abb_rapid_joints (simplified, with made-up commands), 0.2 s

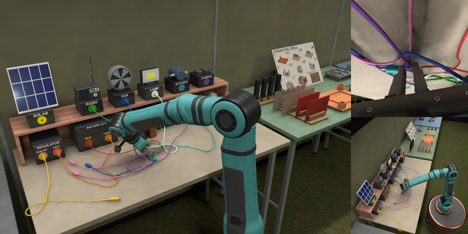R joints -36 2 114 -34 76 118, 578 223 24, 20 -52 -83, 94 34 1, 14. Base. Camera -638 446 819, 86 -25 -45, -28 -96 -1
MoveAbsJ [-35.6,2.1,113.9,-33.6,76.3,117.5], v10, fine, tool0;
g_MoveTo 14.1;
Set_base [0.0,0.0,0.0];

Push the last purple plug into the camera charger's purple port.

MoveAbsJ [-35.6,1.7,113.0,-33.4,77.3,116.8], v20, fine, tool0;
g_MoveTo 0.1;
Set_base [0.1,0.0,0.0];
